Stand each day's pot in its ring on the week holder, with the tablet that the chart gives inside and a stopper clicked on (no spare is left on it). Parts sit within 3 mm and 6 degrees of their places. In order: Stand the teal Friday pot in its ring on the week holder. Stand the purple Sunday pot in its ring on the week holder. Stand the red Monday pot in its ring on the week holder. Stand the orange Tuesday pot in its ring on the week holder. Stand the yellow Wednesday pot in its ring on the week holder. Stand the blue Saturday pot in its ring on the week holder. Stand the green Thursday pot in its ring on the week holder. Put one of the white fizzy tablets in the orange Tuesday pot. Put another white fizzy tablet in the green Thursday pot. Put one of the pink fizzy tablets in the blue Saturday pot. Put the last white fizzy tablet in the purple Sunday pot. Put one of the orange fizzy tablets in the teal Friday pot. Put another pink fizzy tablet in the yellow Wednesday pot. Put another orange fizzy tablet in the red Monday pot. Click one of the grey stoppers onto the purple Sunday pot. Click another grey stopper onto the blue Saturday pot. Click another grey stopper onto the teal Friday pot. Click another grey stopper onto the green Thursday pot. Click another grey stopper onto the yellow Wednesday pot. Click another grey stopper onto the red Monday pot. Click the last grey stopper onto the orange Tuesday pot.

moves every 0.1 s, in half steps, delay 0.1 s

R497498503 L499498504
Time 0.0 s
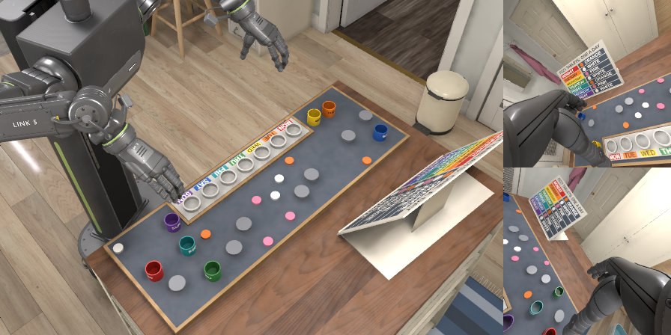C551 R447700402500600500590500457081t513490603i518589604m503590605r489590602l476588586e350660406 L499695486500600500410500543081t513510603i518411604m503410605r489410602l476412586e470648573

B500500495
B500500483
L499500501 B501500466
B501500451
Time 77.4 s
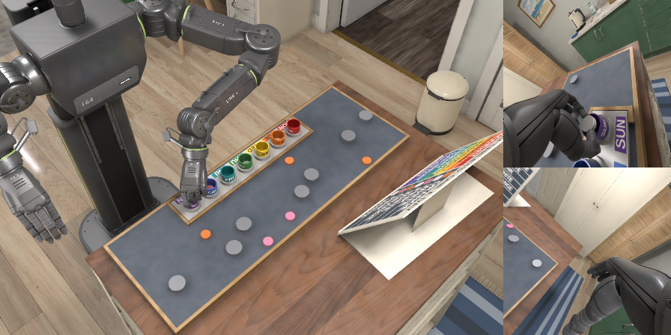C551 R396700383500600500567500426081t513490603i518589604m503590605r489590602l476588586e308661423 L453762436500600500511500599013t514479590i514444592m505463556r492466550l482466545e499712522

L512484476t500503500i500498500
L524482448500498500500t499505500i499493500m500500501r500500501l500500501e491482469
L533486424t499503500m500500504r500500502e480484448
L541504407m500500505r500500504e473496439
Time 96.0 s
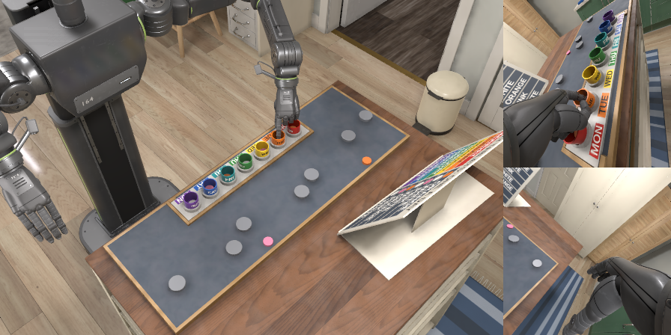C551 R396699383500600500567500426081t513490603i518589604m503590605r489590602l476588586e308661423 L512764502500599514499486599000t527435579i524408602m505467554r492468549l482468546e491703589

L484456488
L468454473
L448466453
L436484442e524500460
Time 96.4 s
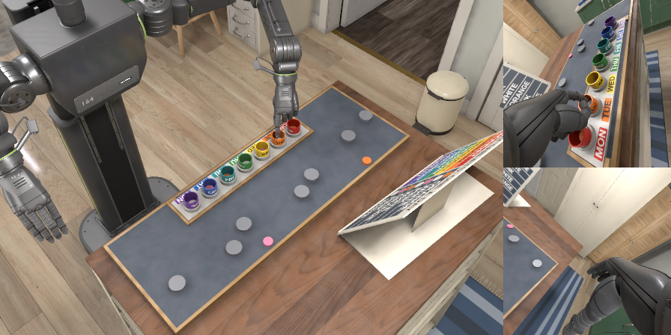C551 R396699383500600500567500426081t513490603i518589604m503590605r489590602l476588586e308661423 L509758500500599514499486599000t527435579i524408602m505467554r492468549l482468546e492703587

L443510449e523502461
L459532464500500500500
L477542484
L489540495
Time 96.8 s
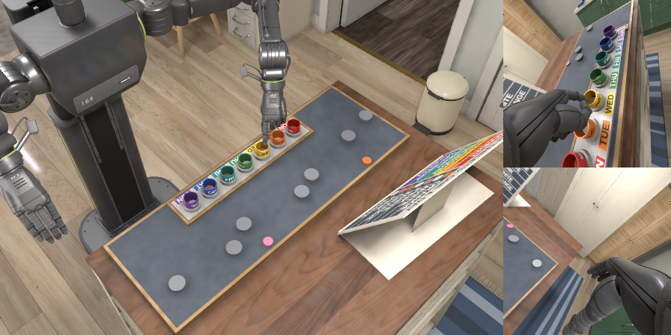C551 R396700383500600500567500426081t513490603i518589604m503590605r489590602l476588586e308661423 L502760492500599514499486599000t527435579i524408602m505467554r492468549l482468546e495704582

L494528500
hold
hold
hold
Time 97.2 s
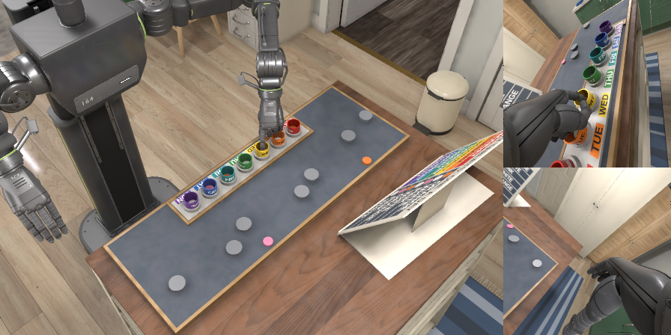C551 R396699383500600500567500426081t513490603i518589604m503590605r489590602l476588586e308661423 L501764492500599514499486599000t527435579i524408602m505467554r492468549l482468546e495704582

hold
hold
L496500502
L494500500
hold
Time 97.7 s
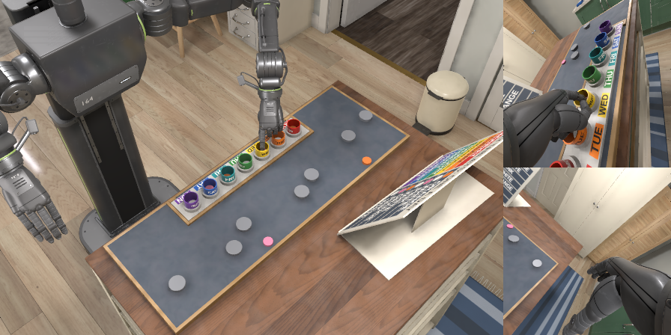C551 R396699383500600500567500426081t513490603i518589604m503590605r489590602l476588586e308661423 L500764492500599514499486599000t527435579i524407602m505467554r492468549l482468546e495704582

L494496500
L496478502
L493458496
L472450474
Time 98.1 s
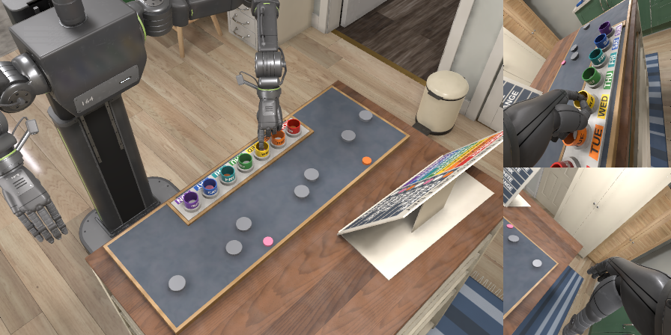C551 R396699383500600500567500426081t513490603i518589604m503590605r489590602l476588586e308661423 L500762491500599514499486599000t527435579i524408602m505467554r492468549l482468546e495704582

L449460452
L438488441
L442516445
L459536462
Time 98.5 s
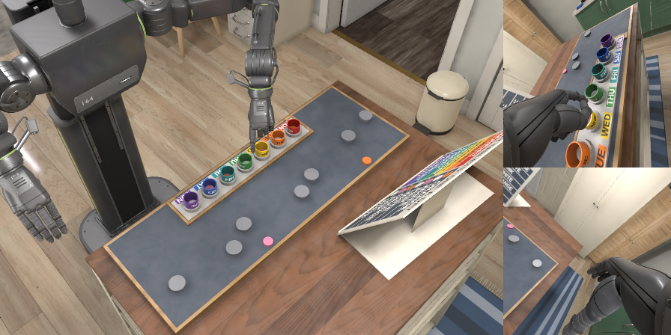C551 R396699383500600500567500426081t513490603i518589604m503590605r489590602l476588586e308661423 L492758483500599514499486599000t527435579i524408602m505467554r492468549l482468546e498705574

L477544481
L489534495
hold
hold
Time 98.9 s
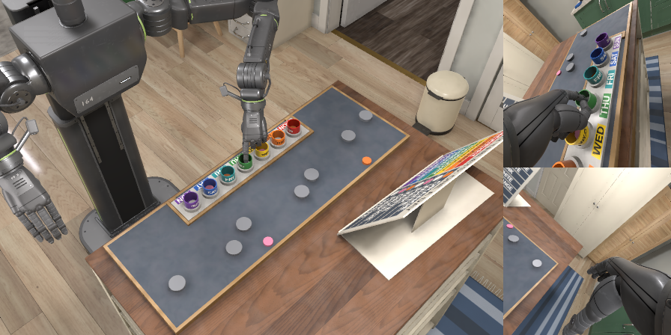C551 R396699383500600500567500426081t513490603i518589604m503590605r489590602l476588586e308661423 L489764481500599514499486599000t527435579i524408602m505467554r492468549l482468546e499707571

hold
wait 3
L497500503
L496500504
hold
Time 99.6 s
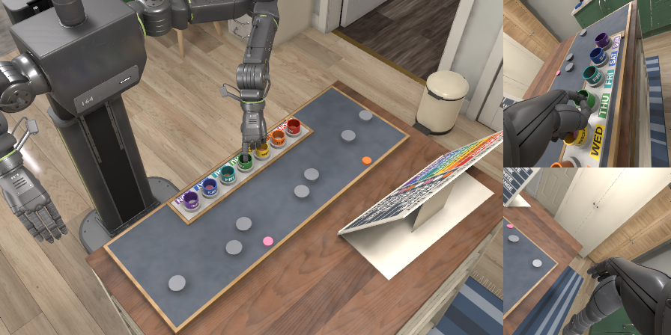C551 R396699383500600500567500426081t513490603i518589604m503590605r489590602l476588586e308661423 L489764481500599514499486599000t527435579i524407602m505467554r492468549l482468546e499707571

L497498503
L499484501
L496468499e503484497
L484456488
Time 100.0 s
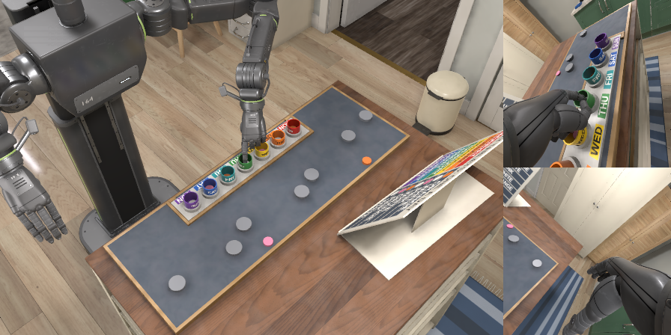C551 R396699383500600500567500426081t513490603i518589604m503590605r489590602l476588586e308661423 L489762481500599514499486599000t527435579i524408602m505467554r492468549l482468546e499706572

L467456474
L445468453
L432484441
L440510446
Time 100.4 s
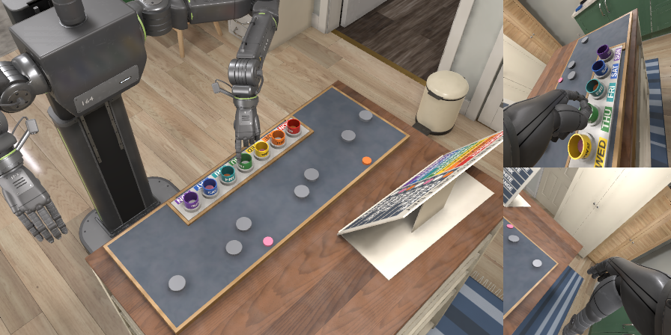C551 R396699383500600500567500426081t513490603i518589604m503590605r489590602l476588586e308661423 L482757475500599514499486599000t527435579i524408602m505467554r492468549l482468546e501705564

L458532463
L478542482
L490540496
L496528502
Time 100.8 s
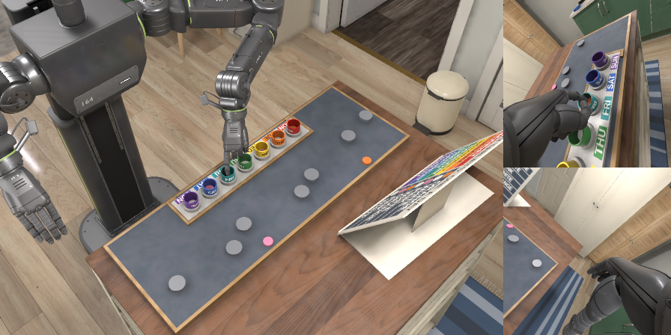C551 R396699383500600500567500426081t513490603i518589604m503590605r489590602l476588586e308661423 L477762470500599514499486599000t527435579i524408602m505467554r492468549l482468546e502708558

hold
hold
hold
hold
L502500504
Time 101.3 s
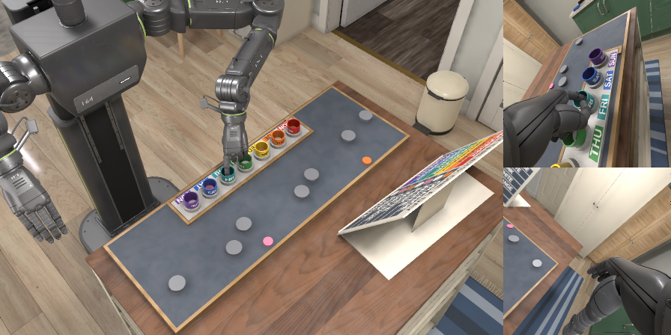C551 R396699383500600500567500426081t513490603i518589604m503590605r489590602l476588586e308661423 L477764470500599514499486599000t527435579i524408602m505467554r492468549l482468546e502709558

L504500507
hold
L503496506
L502484504
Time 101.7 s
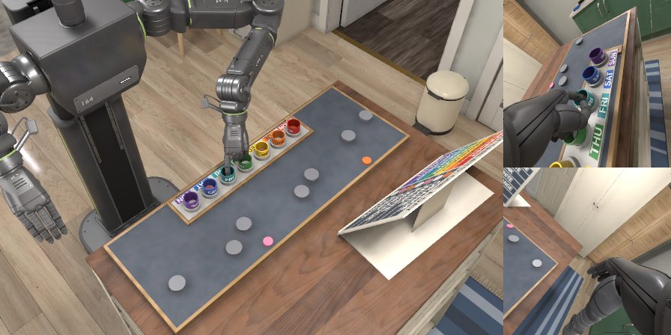C551 R396699383500600500567500426081t513490603i518589604m503590605r489590602l476588586e308661423 L478764471500599514499486599000t527435579i524407602m505467554r492468549l482468546e502709559

L497468500
L484456488e505480480
L467456474
L446468455
